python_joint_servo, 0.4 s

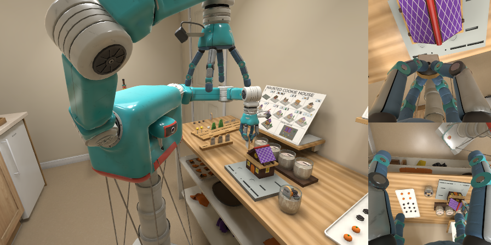R joints 131 62 -82 88 -48 110 151, 372 -194 531, 0 0 -100, 0 100 0, 126, tips 0 -73 123, 72 0 123, 0 72 123, -72 0 123. L joints 68 55 -53 107 -93 100 42, 442 228 205, 0 0 -100, 93 -36 0, 10, tips 0 11 123, 12 0 123, 0 -12 123, -11 0 124. Torso joints 467. Base. Camera 469 -662 598, -35 88 -33, 93 35 -5
right.servo_j([2.285, 1.075, -1.425, 1.532, -0.834, 1.925, 2.635])
right.gripper.move(0.126)
right.move_thumb(0.000, -0.073, 0.123)
right.move_index(0.072, 0.000, 0.123)
right.move_middle(0.000, 0.072, 0.123)
right.move_ring(-0.072, 0.000, 0.123)
left.servo_j([1.190, 0.967, -0.926, 1.874, -1.625, 1.754, 0.739])
left.gripper.move(0.010)
left.move_thumb(0.000, 0.011, 0.123)
left.move_index(0.012, 0.000, 0.123)
left.move_middle(0.000, -0.012, 0.123)
left.move_ring(-0.011, 0.000, 0.124)
torso.move(0.467)
base.move(0.000, 0.000, 0.000)

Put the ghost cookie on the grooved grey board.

right.servo_j([2.285, 1.074, -1.425, 1.531, -0.834, 1.925, 2.635])
left.servo_j([1.322, 0.673, -1.005, 1.530, -1.709, 1.740, 0.890])
left.gripper.move(0.000)
left.move_thumb(0.000, 0.007, 0.121)
left.move_index(0.006, 0.001, 0.120)
left.move_middle(-0.001, -0.007, 0.120)
left.move_ring(-0.003, 0.001, 0.120)
